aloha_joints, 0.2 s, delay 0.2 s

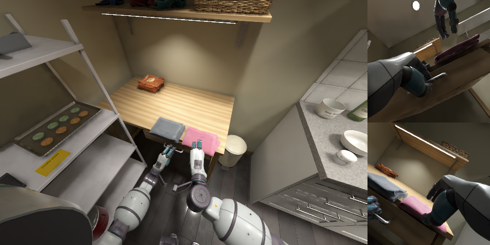R joints 24 31 -67 124 -61 -68 80, 502 22 886, 73 6 -68, 67 5 74, 50, tips 22 23 153, 30 94 155, 6 94 155. L joints 2 12 -7 80 -6 53 17, 564 179 739, 93 -34 -18, -16 7 -98, 1, tips 22 -48 151, 29 -70 153, 6 -68 152. Torso joints 531. Base. Head 12 48. Camera 154 16 1506, 65 14 -74, 21 -98 0
[0.028, 0.206, -0.114, 1.400, -0.111, 0.932, 0.301, 0.01, 0.022, -0.048, 0.151, 0.029, -0.070, 0.153, 0.006, -0.068, 0.152, 0.412, 0.549, -1.162, 2.172, -1.061, -1.194, 1.392, 0.42, 0.022, 0.023, 0.153, 0.030, 0.094, 0.155, 0.006, 0.094, 0.155, 0.531, 0.000, 0.000, 0.000, 0.209, 0.837]

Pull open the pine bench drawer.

[-0.064, 0.221, -0.099, 1.467, -0.104, 0.960, 0.293, 0.00, 0.024, -0.070, 0.142, 0.029, -0.055, 0.147, 0.006, -0.066, 0.150, 0.410, 0.550, -1.163, 2.174, -1.064, -1.195, 1.391, 0.42, 0.022, 0.023, 0.153, 0.031, 0.093, 0.155, 0.006, 0.094, 0.155, 0.531, 0.000, 0.000, 0.000, 0.208, 0.837]
